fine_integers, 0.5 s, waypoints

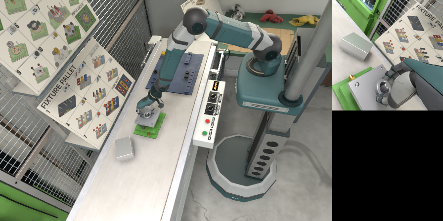R 600 225 96, -2 6 -100, 96 27 0, 35, tips 15 20 124, 25 69 125, 6 70 125. Base. Camera 159 843 1077, 28 -54 -79, -94 -31 -12
60032,22499,9628,-18629,-24660,-628,3470,1515,2003,12428,2460,6920,12539,633,7027,12470,0,0,0

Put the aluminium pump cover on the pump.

59971,22397,9154,-18610,-24665,-645,2126,1585,2406,12329,2414,6740,12493,636,6878,12416,13,0,-1
